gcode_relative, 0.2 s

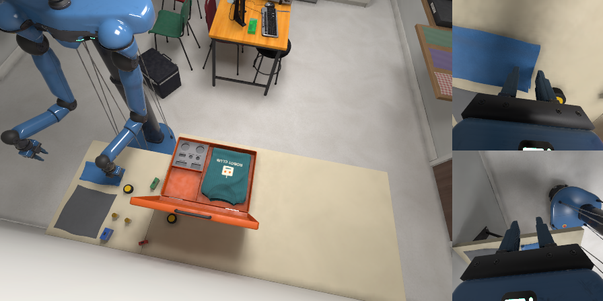R 454 -328 139, 0 0 -100, -100 -1 0, 35. L 456 92 43, -1 -5 -100, 1 100 -5, 36. Base. Camera 794 766 1377, -43 -3 -90, -18 98 5

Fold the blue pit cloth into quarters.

T2 G91 G1 X1.6 Y0.4 Z-16.0
